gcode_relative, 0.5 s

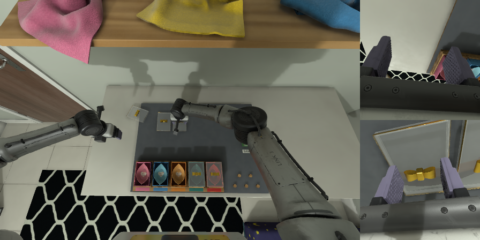R 519 3 32, 0 0 -100, 1 100 0, 58. L 392 335 167, 0 0 -100, -1 -100 0, 81. Base. Head 0 69. Camera 216 0 822, 36 0 -93, 0 -100 0

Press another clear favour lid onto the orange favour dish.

T1 G91 G1 X0.0 Y0.0 Z0.0 A0.0 B0.0 C0.0 S37.1
